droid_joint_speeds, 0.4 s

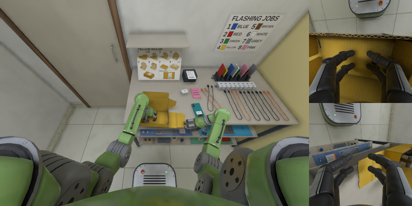R joints 31 -14 40 67 85 -138 -59, 406 -249 28, 3 57 -82, 5 82 57, 35, tips 19 -26 146, 18 26 146, -18 27 147, -18 -26 147. L joints -16 2 26 72 52 -119 -35, 482 27 21, -1 -20 -98, 6 98 -20, 27, tips 18 21 146, 18 -22 146, -18 -22 146, -18 23 146. Torso joints 807. Base. Head 0 56. Camera 100 -2 802, 56 0 -83, 0 -100 0

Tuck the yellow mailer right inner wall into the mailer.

[-0.31, -0.14, 0.01, 0.18, -0.15, 0.25, 0.11, 0.72, 0.000, 0.000, 0.000, 0.000, 0.000, 0.000, 0.000, 0.000, 0.000, 0.000, 0.000, 0.000, 0.00, 0.00, 0.00, 0.00, 0.00, 0.00, 0.00, 0.70, 0.000, 0.000, 0.000, 0.000, 0.000, 0.000, 0.000, 0.000, 0.000, 0.000, 0.000, 0.000, 0.000, 0.000, 0.000, 0.000, 0.00, 0.00]
